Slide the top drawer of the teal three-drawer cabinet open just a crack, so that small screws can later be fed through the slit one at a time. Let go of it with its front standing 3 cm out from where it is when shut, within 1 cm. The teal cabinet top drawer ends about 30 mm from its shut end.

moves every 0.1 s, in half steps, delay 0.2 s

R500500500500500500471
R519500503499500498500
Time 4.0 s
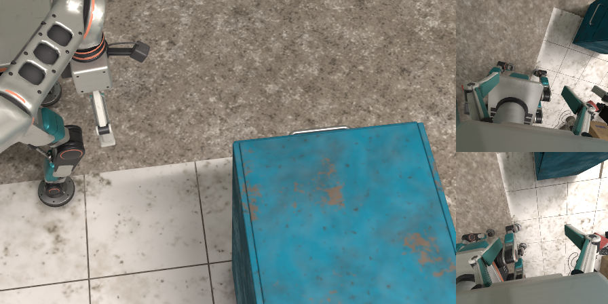C560 R442789438500600500521500402144e412702363 L429765517500600500521500402144e444686599

R549502507497500497460
R586506512495502494460
R617508516494502492460
R635508519491502491461
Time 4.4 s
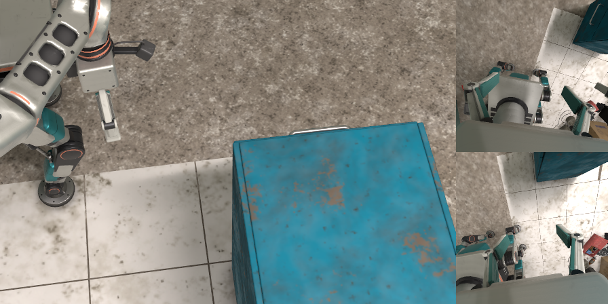C560 R448790439501600499521498402097e413707364 L429765517500600500521500402144e444686599

R645508521491502489460
R648508522491504489471
R648510522491504489500
R647510520490502487500
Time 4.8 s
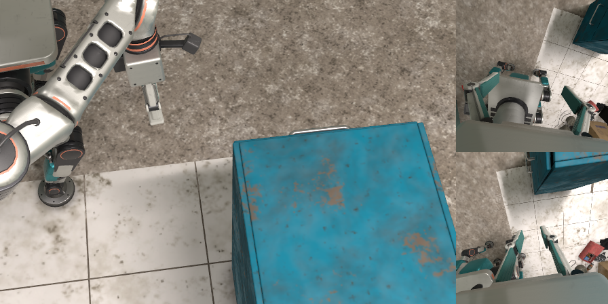C560 R471791442506600494519493402031e423723374 L429765517500600500521500402144e444686599

R649512519492502486500
R648514518492502486500
R648514518492502486500e561544589
R648516518490502487500
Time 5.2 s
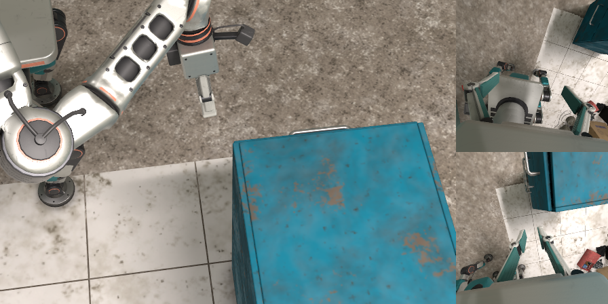C560 R495793445512599489517488402030e434732387 L429765517500600500521500402144e444686599

R648518518490504487500
R647524516492504486500
R646530514491502484500
R629536510492502486500
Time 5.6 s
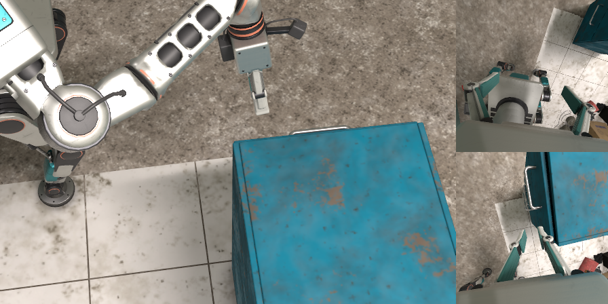C560 R522797448517597484514481403030e445737403 L429765517500600500521500402144e444686599

R606542503492502486500
R572536499
R540524497
hold
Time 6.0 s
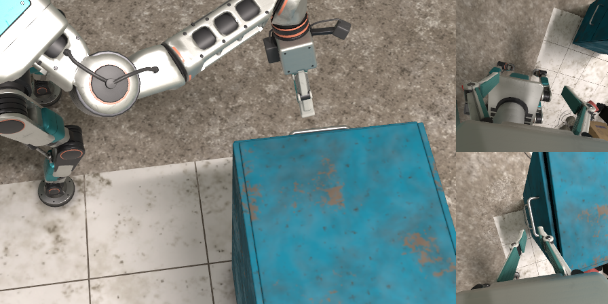C560 R538802449521596480512477403030e453738417 L429765517500600500521500402144e444686599

hold
hold
hold
hold
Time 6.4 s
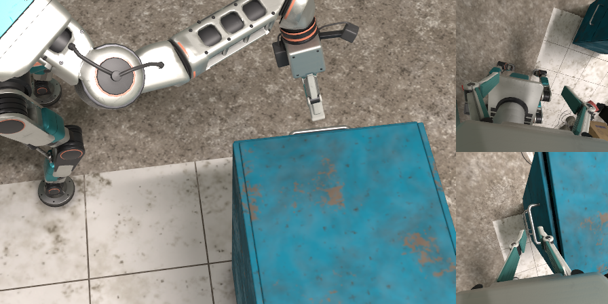C560 R540803449523595479512476404030e453738418 L429765517500600500521500402144e444686599

R501504497
R507528490
R513556485
R517574484499500498500
R517574484
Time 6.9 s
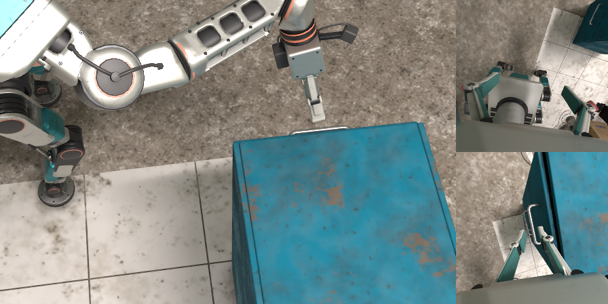C560 R541807448523595479512476404030e453738419 L429765517500600500521500402144e444686599

R515560485
R510544489
R508526494
hold
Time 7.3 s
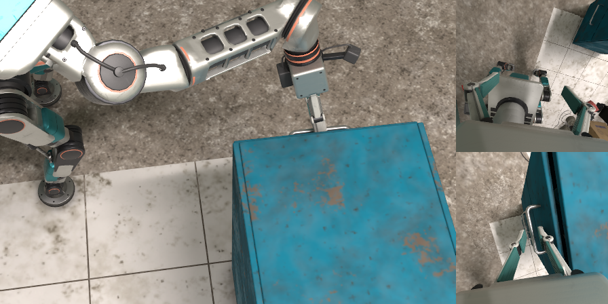C560 R544818445524595479512476404030e454740423 L429765517500600500521500402144e444686599

R502504499
R500502500500500500470
hold
hold
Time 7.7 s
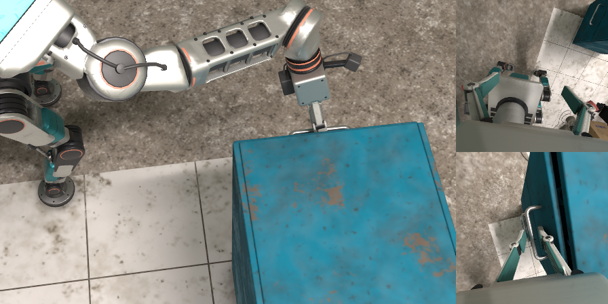C560 R544819445524595479512476404030e454740423 L429765517500600500521500402144e444686599

hold
hold
hold
hold
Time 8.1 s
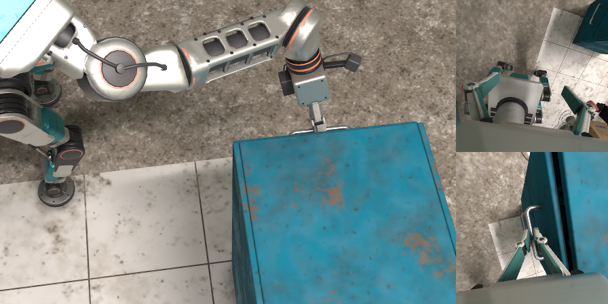C560 R544820445524595479512476404009e454740424 L429765517500600500521500402144e444686599

hold
R500498509
R499498518
R496500530
R496500539
R496500539
R497500532
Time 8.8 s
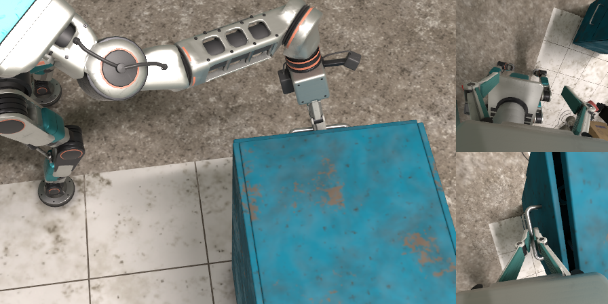C560 R544820447524595479512476404009e454741425 L429765517500600500521500402144e444686599

R498500521
R499500513
hold
hold
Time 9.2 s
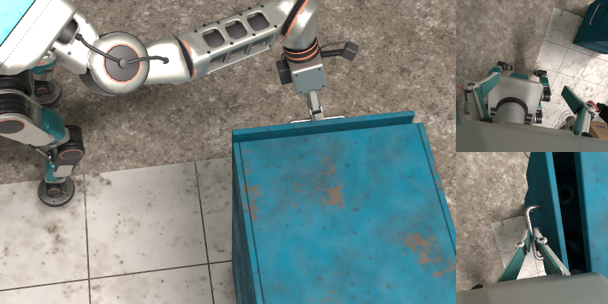C560 R543820452524595479512476404009e454741427 L429765517500600500521500402144e444686599

hold
R499500503500500500520
hold
hold
R500500500
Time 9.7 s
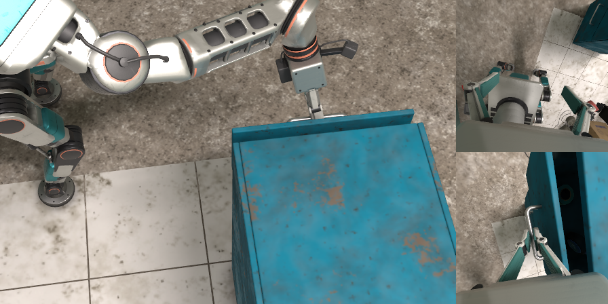C560 R543820452524595479512476404009e454741427 L429765517500600500521500402144e444686599

R500496500
R494472505
R486442513
R478412519e499488468
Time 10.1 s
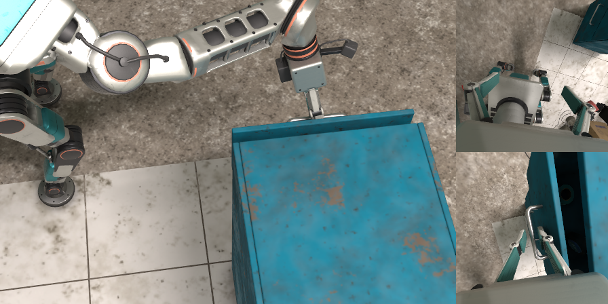C560 R543819452524595479512476404029e454741427 L429765517500600500521500402144e444686599

R473396523500500500540e503484468
R473390523500500500540
R475398522499502503540
R482426514499502503526
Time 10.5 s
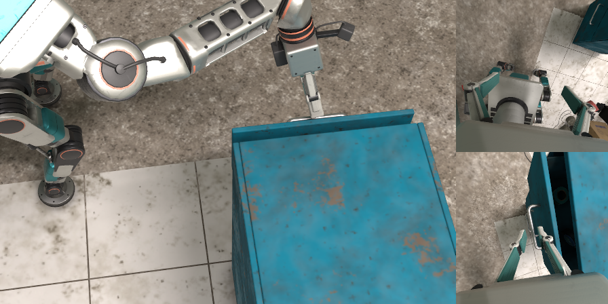C560 R540805456525595479512476404038e454739421 L429765517500600500521500402144e444686599

hold
hold
hold
hold
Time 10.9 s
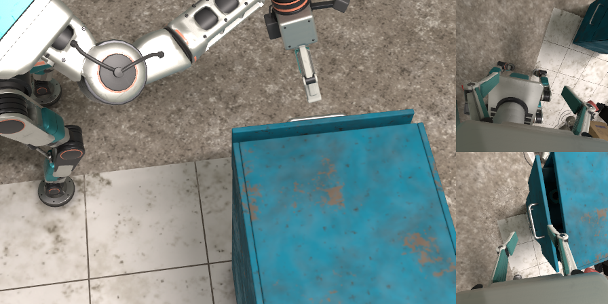C560 R537794458524595479512476404076e454738420 L429765517500600500521500402144e444686599

hold
hold
hold
hold
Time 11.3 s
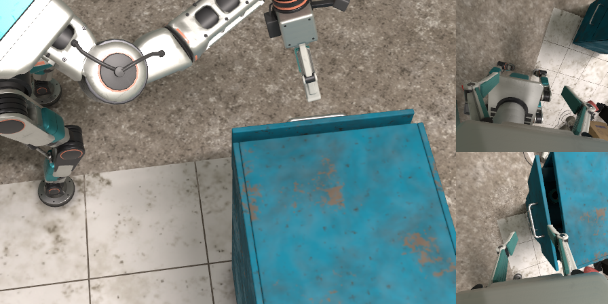C560 R537794458524595479512475404076e455738421 L429765517500600500521500402144e444686599

hold
hold
hold
hold
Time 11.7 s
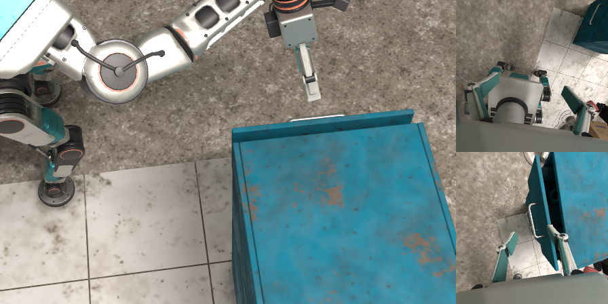C560 R537794458524595479512475404076e455738421 L429765517500600500521500402144e444686599

hold
hold
hold
hold
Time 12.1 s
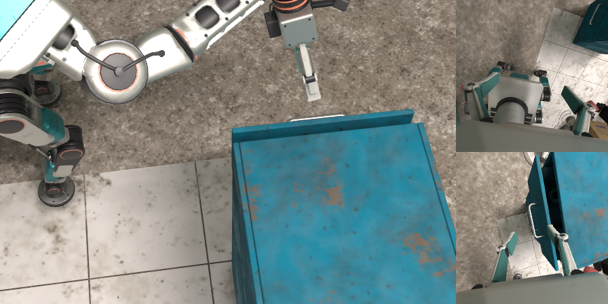C560 R537794458524595479512475404076e455738421 L429765517500600500521500402144e444686599

done
